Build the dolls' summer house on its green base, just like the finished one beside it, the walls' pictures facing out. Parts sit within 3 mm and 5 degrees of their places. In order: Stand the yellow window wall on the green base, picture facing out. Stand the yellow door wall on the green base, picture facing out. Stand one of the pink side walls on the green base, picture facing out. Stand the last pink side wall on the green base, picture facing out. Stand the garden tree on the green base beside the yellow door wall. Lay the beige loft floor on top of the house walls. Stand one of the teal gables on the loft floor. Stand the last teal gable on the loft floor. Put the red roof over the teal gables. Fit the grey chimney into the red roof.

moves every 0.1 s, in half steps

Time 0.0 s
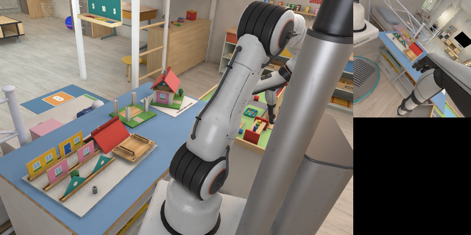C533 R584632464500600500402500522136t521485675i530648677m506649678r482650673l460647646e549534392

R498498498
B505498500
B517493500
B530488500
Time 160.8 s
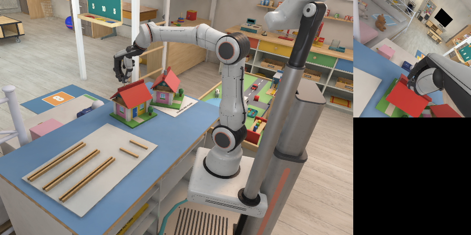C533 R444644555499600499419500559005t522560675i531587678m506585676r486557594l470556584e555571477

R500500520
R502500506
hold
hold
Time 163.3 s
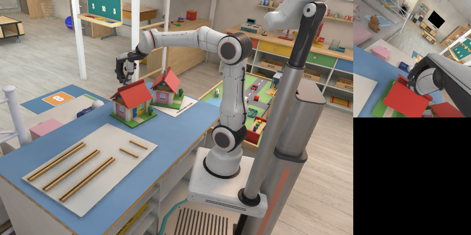C533 R444649557493600503422493562005t522560675i531587678m506585676r486557594l470556584e557571475

R500508500
R500508498
R502508498
R502506500
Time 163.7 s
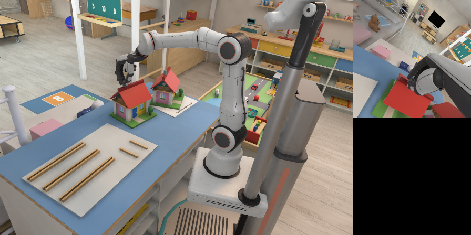C533 R444651557494600503422493562005t522560675i531587678m506585676r486557594l470556584e557571476

R502504500
R502504500
hold
hold
R502502498t499503499i499496499m500497499
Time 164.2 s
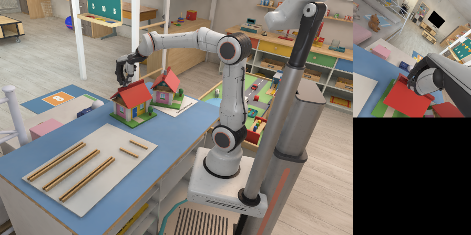C533 R444652557493600503422493562005t522560676i531587678m506585676r486557594l470556584e556571476

Rt500501500i500499500m500499500
Rt500499500i500501500m500501500
Rt500499500i500502500m500502500
R500498500t500499500i500502500m500502500
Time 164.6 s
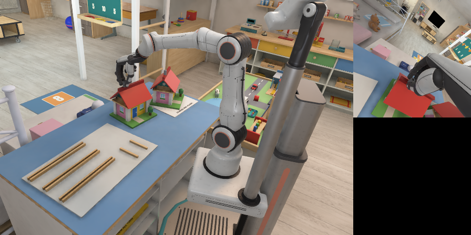C533 R444652557493600503422493562009t522557676i531589678m505587676r486557594l470556584e557571476

R500494500t500498500i500502500m500503500
R500486500t500488500i500507500m501508501
R502478500498500496500t500480500i501512500m502514501
R506466496498500494500t500477501i501516500m502518501
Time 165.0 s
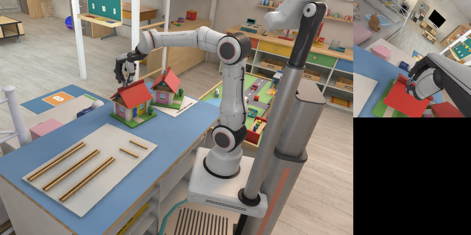C533 R444650557494600502422494562029t522546676i532596678m506596677r486557594l470556584e556571476

R512456492498500492500t500479501i501517500m502519501
R528452480498500492500t500483500i501514500m501515500
R546454470498500494500i501507500m501507500
R560458461i501500500m501501500
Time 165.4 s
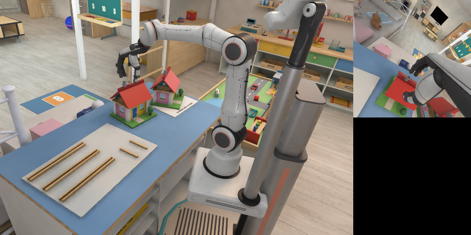C533 R450640553499600501422499562071t521523677i533615678m508616678r486557594l470556584e560570472

R568460455i500497500m501497500
R572462453m500496500
R570464455
R566464457m500499500
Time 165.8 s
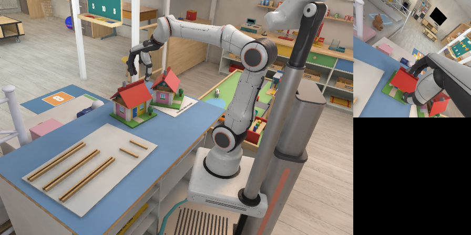C533 R466631542499600501422498562070t521521676i533612678m509612678r486557594l470556584e575570461

R558468461
R544476470
R528486480
R514494490
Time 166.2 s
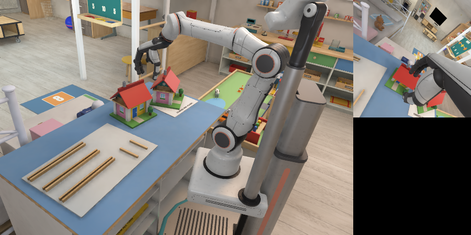C533 R475627536499600501422499562070t521521676i533612678m509612678r486557594l470556584e583572454

hold
hold
hold
hold
hold
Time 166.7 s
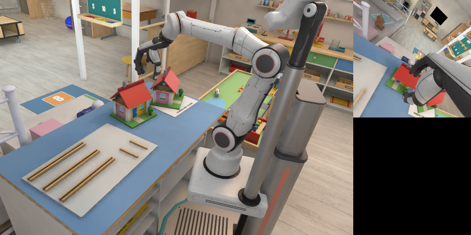C533 R475627536500600500422499562070t521521676i533612678m509612678r486557594l470556584e583572454

hold
R500502502
hold
hold
hold
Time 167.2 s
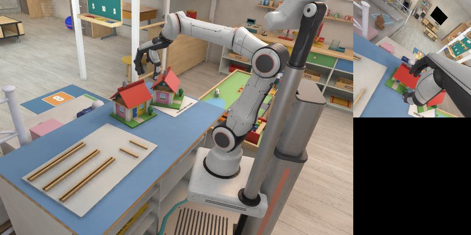C533 R475627536500600500422500562070t521521676i533612678m509612678r486557594l470556584e583572454

hold
hold
hold
hold
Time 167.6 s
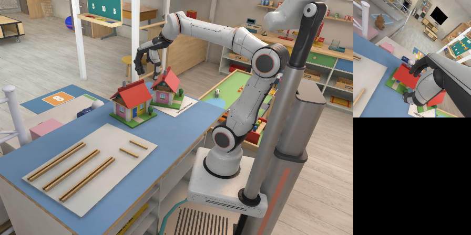C533 R475627536500600500422500562070t521521676i533612678m509612678r486557594l470556584e583572454

hold
hold
hold
hold
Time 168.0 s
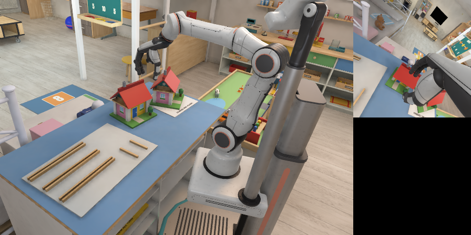C533 R475627536500600500422500562070t521521676i533612678m509612678r486557594l470556584e583572454

done
